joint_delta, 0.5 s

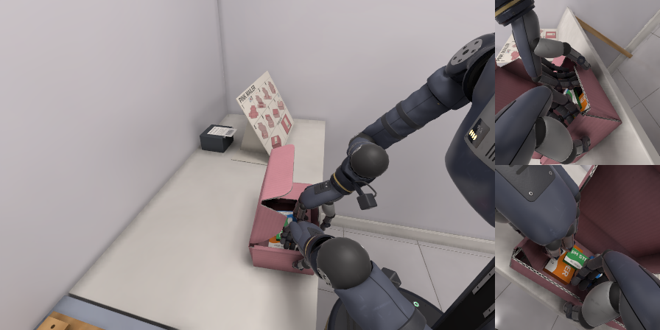R joints 33 16 -68 123 7 -105 67, 383 9 54, -7 0 -100, 99 8 -7, 26, tips 15 26 124, 21 68 125, 4 67 125, -13 68 122, -27 70 109. L joints 6 36 -24 125 56 -65 -53, 416 110 53, 37 -8 -92, -7 99 -11, 23, tips 15 -28 124, 21 -67 125, 4 -65 125, -12 -62 121, -27 -63 109. Torso joints 684. Base. Camera 413 461 543, 25 -79 -56, -96 -28 -4

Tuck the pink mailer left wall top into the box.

R503497505493501500500491t499501500i500491500m500491500r500490500l500491500 L499500499497500500498497t500498499i500502499m500500500r500500500l500499500 B500500500
